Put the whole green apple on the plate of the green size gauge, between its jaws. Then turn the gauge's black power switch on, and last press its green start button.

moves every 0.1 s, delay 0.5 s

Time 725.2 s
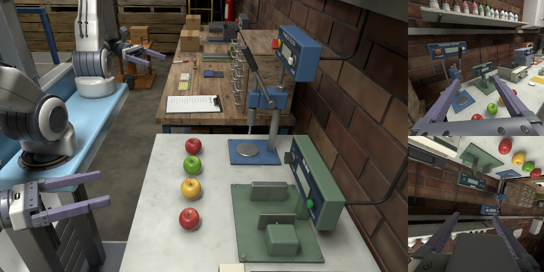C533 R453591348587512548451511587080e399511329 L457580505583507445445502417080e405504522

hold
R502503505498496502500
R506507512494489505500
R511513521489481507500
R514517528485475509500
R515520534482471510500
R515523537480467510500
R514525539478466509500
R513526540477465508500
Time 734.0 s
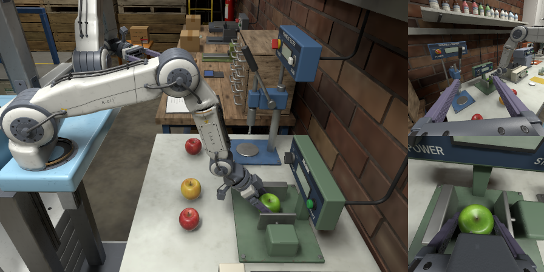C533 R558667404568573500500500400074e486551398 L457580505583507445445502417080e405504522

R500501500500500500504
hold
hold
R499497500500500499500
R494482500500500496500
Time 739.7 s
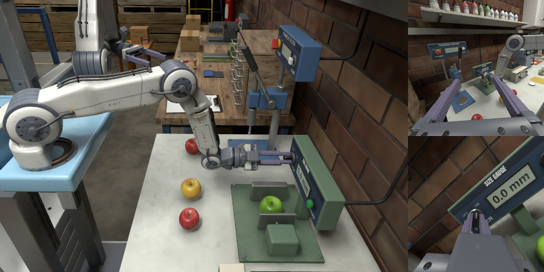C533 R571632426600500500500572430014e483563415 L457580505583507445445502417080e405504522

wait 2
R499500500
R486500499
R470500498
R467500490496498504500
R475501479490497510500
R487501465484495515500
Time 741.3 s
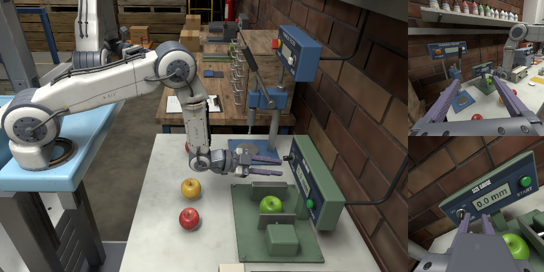C533 R561633412598520505493554416026e483548404 L457580505583507445445502417080e405504522

R497500457482494517500
R498500470488496512500
hold
hold
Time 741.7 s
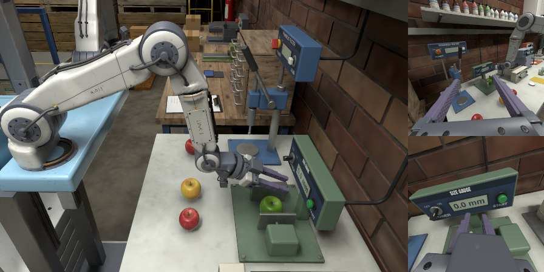C533 R561633393589546504491526404026e480535389 L457580505583507445445502417080e405504522

R500500498499500501500
hold
R500500500
hold
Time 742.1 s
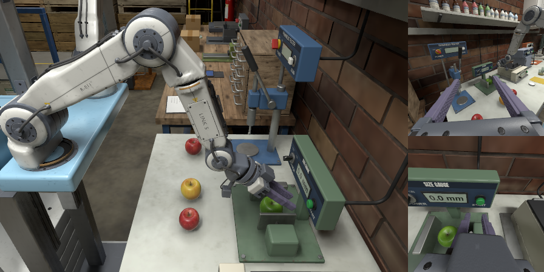C533 R560633378578563498495503400026e477528381 L457580505583507445445502417080e405504522

R503500501500500500474
R510500500
R517500500
R519500500
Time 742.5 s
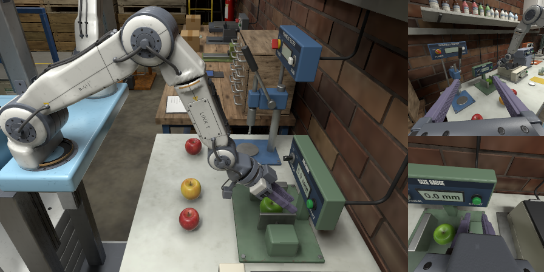C533 R560633377576565497496500400026e477528380 L457580505583507445445502417080e405504522

R518500500
R516499500
R513500500
R509500500
R506500500
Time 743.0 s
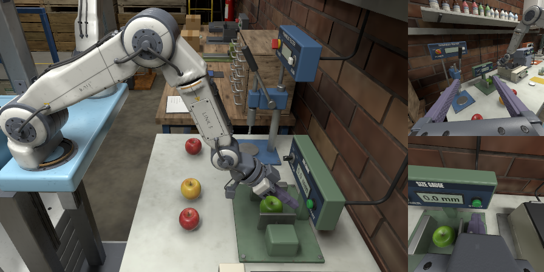C533 R563633377576565497496500400000e477529380 L457580505583507445445502417080e405504522

hold
R500500500
R492500500
R484500500
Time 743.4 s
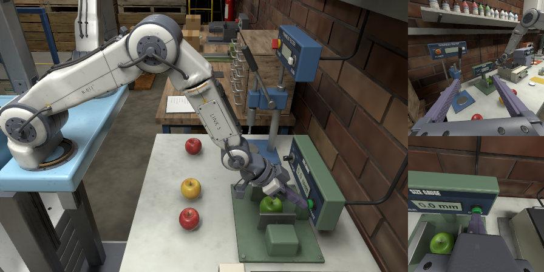C533 R568633377576565497496500400000e479531380 L457580505583507445445502417080e405504522

R475500500
R472500500
R479500500
R490499500
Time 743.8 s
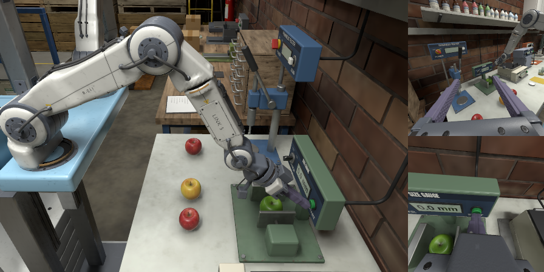C533 R570633377576565497496500400000e479532380 L457580505583507445445502417080e405504522

hold
hold
hold
hold
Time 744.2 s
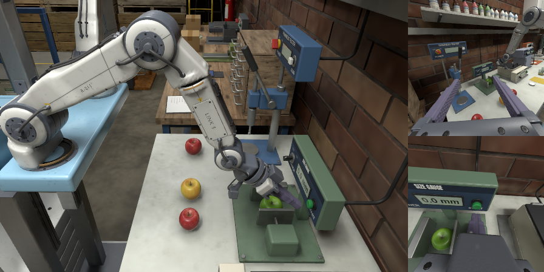C533 R563634377576565497496500400000e477529380 L457580505583507445445502417080e405504522

hold
R488494507500500501540
R475488514500499503540
R464483520500499504540
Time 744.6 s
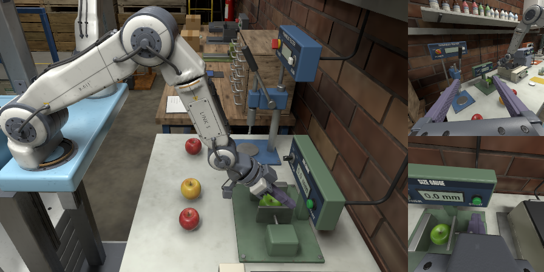C533 R560633377576565497496500400000e477528380 L457580505583507445445502417080e405504522

R459481523500498505540
R457481523500498505500
R457480524500498505500
R458481523500498505500
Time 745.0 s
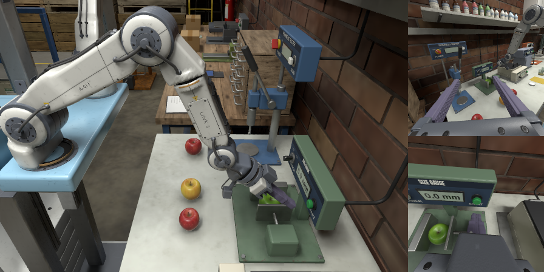C533 R560633377576565497496500400012e476527381 L457580505583507445445502417080e405504522

R461482522500499505500
R467485518500499504500
R474488514500499503500
R484493509
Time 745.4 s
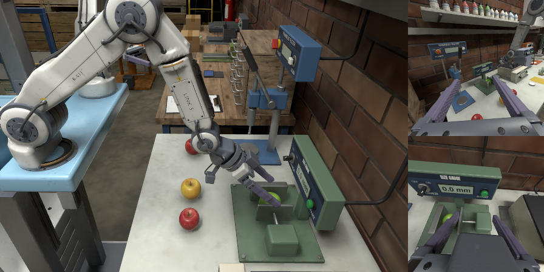C533 R547627384573568498498500400080e469517385 L457580505583507445445502417080e405504522

R492496504
hold
hold
hold
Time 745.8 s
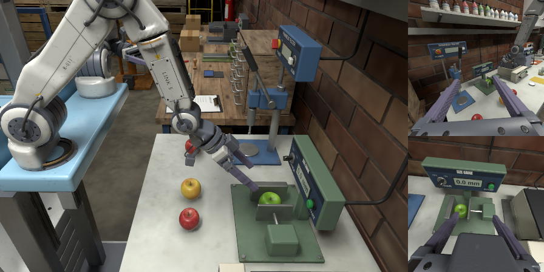C533 R534621391569572499499500400080e459508389 L457580505583507445445502417080e405504522

hold
hold
hold
hold
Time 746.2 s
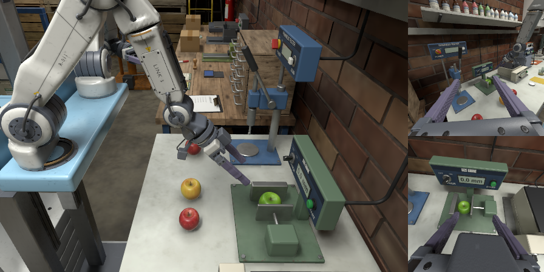C533 R530619393568573500500500400080e456506390 L457580505583507445445502417080e405504522

hold
hold
hold
hold
hold
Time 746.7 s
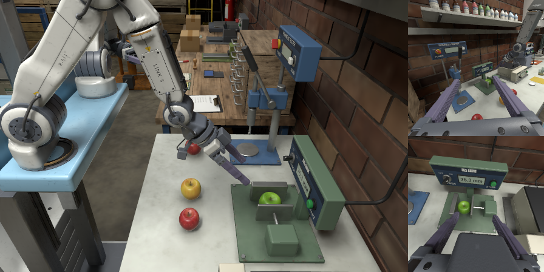C533 R530619393568573500500500400080e455506389 L457580505583507445445502417080e405504522

hold
hold
hold
hold
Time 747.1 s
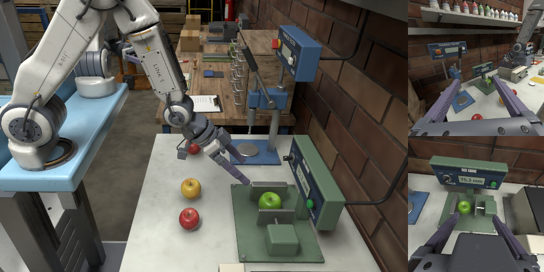C533 R530619393568573500500500400080e455506389 L457580505583507445445502417080e405504522

hold
hold
hold
hold
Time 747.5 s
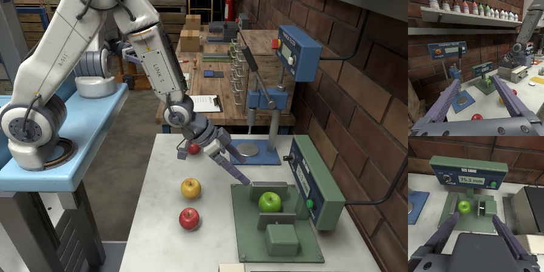C533 R530619393568573500500500400080e456506389 L457580505583507445445502417080e405504522

hold
hold
hold
hold
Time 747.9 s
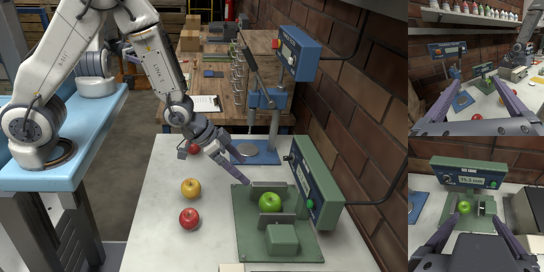C533 R530619393568573500500500400080e456506389 L457580505583507445445502417080e405504522

hold
hold
hold
hold
